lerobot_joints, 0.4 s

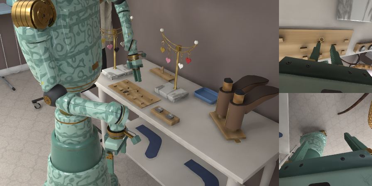R joints 7 -2 11 94 136 122 127, 372 -296 99, 0 0 -100, 0 -100 0, 110. L joints -13 80 -53 106 27 -18 -61, 204 417 79, 29 -18 -94, 71 -61 34, 30. Torso joints 483. Base. Camera 723 -1097 881, -28 83 -49, 94 33 2
{"right_j1.pos": 6.9, "right_j2.pos": -1.6, "right_j3.pos": 11.4, "right_j4.pos": 93.8, "right_j5.pos": 135.6, "right_j6.pos": 121.6, "right_j7.pos": 126.5, "right_grip.pos": 100, "left_j1.pos": -12.6, "left_j2.pos": 80.1, "left_j3.pos": -52.8, "left_j4.pos": 106.2, "left_j5.pos": 27.0, "left_j6.pos": -17.7, "left_j7.pos": -60.9, "left_grip.pos": 28, "t1.pos": 482.8, "forward.pos": 0.0, "left.pos": 0.0, "turn_left.pos": 0.0}

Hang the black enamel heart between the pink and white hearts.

{"right_j1.pos": 6.9, "right_j2.pos": -1.6, "right_j3.pos": 11.4, "right_j4.pos": 93.8, "right_j5.pos": 135.6, "right_j6.pos": 121.6, "right_j7.pos": 126.5, "right_grip.pos": 100, "left_j1.pos": -6.6, "left_j2.pos": 79.6, "left_j3.pos": -59.4, "left_j4.pos": 102.5, "left_j5.pos": 30.8, "left_j6.pos": -13.0, "left_j7.pos": -74.5, "left_grip.pos": 28, "t1.pos": 482.7, "forward.pos": 0.0, "left.pos": 0.2, "turn_left.pos": 0.0}
